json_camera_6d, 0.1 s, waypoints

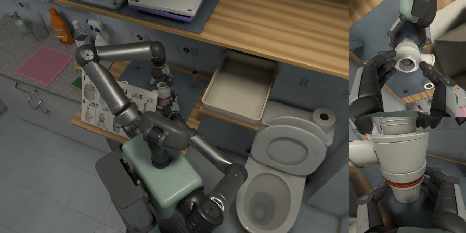R -54 -103 1623, -32 -64 70, 94 -31 15, 61, tips 0 -44 145, 23 38 147, 0 35 146, -23 34 146. L -67 -166 1537, 5 55 84, -85 46 -25, 52, tips 0 35 145, 23 -33 146, 0 -34 147, -23 -33 146. Base. Camera 1339, -4 -55 -83
{"right": {"position": [-0.054, -0.103, 1.623], "rotation": [-0.123, -0.701, -0.702, 0.939, -0.311, 0.146], "gripper": 0.061, "thumb": [0.000, -0.044, 0.145], "index": [0.023, 0.038, 0.147], "middle": [0.000, 0.035, 0.146], "ring": [-0.023, 0.034, 0.146]}, "left": {"position": [-0.067, -0.166, 1.537], "rotation": [0.519, 0.701, -0.488, -0.853, 0.459, -0.248], "gripper": 0.052, "thumb": [0.000, 0.035, 0.145], "index": [0.023, -0.033, 0.146], "middle": [0.000, -0.034, 0.147], "ring": [-0.023, -0.033, 0.146]}, "base": [0.000, 0.000, 0.000]}

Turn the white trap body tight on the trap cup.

{"right": {"position": [-0.054, -0.103, 1.623], "rotation": [-0.121, -0.705, -0.699, 0.937, -0.314, 0.155], "gripper": 0.046, "thumb": [0.000, -0.015, 0.139], "index": [0.023, 0.019, 0.144], "middle": [0.000, 0.019, 0.143], "ring": [-0.023, 0.019, 0.143]}, "left": {"position": [-0.065, -0.165, 1.537], "rotation": [0.940, 0.251, -0.231, -0.336, 0.798, -0.500], "gripper": 0.053, "thumb": [0.000, 0.036, 0.145], "index": [0.023, -0.033, 0.146], "middle": [0.000, -0.034, 0.147], "ring": [-0.023, -0.034, 0.146]}, "base": [0.000, 0.001, 0.000]}
